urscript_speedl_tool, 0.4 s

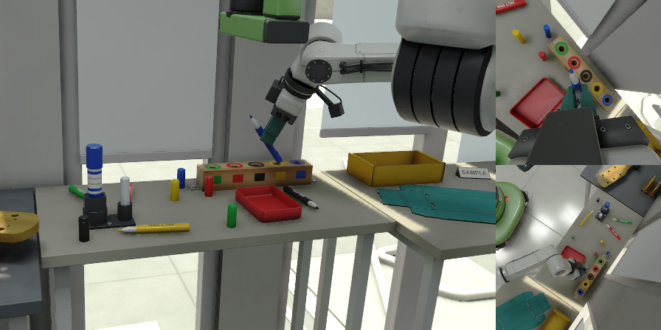R 64 291 1153, -35 87 36, 20 -30 93, 13. Camera 420, 2 30 95, 100 -7 0

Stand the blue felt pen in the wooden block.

speedl(in_tool([-0.071, 0.132, -0.027, 0.08, 0.60, 0.42]), a=5)
rq_move(255)
